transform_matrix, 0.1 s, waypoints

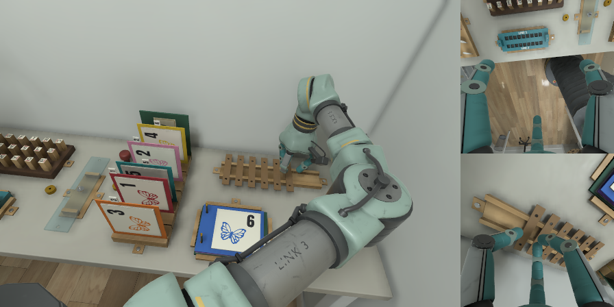R 408 -652 64, 2 5 -100, 41 91 6, 20, tips 0 -35 147, 8 5 146, -8 5 147. L 484 165 327, 0 0 -100, 0 -100 0, 142, tips 0 82 147, 71 -41 147, -71 -41 147. Base. Camera 13 -316 595, 65 -26 -71, -32 -94 5
right matrix: -0.913 0.407 0.023 0.408 0.407 0.912 0.055 -0.652 0.001 0.060 -0.998 0.064; gripper: 0.020; thumb: 0.000 -0.035 0.147; index: 0.008 0.005 0.146; middle: -0.008 0.005 0.147
left matrix: 1.000 0.001 -0.002 0.484 0.001 -1.000 0.002 0.165 -0.002 -0.002 -1.000 0.327; gripper: 0.142; thumb: 0.000 0.082 0.147; index: 0.071 -0.041 0.147; middle: -0.071 -0.041 0.147
base: 0.000 0.000 0.000

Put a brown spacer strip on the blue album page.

right matrix: -0.913 0.407 0.010 0.418 0.408 0.913 0.003 -0.660 -0.008 0.007 -1.000 0.052; index: 0.009 0.005 0.146
left matrix: 1.000 0.001 -0.001 0.483 0.001 -1.000 0.000 0.165 -0.001 0.000 -1.000 0.328
